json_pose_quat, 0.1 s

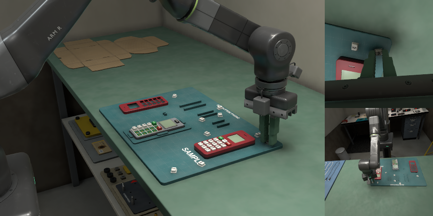R 708 -29 26, 0 0 -100, 39 -92 0, 12. Base. Camera 197 -777 507, 29 87 -40, 94 -35 -6
{"arm": {"position": [0.708, -0.029, 0.026], "rotation": [0.000, 0.980, 0.200, 0.001], "gripper": 0.012}, "base": [0.000, 0.000, 0.000]}

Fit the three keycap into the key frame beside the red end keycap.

{"arm": {"position": [0.708, -0.029, 0.034], "gripper": 0.010}}
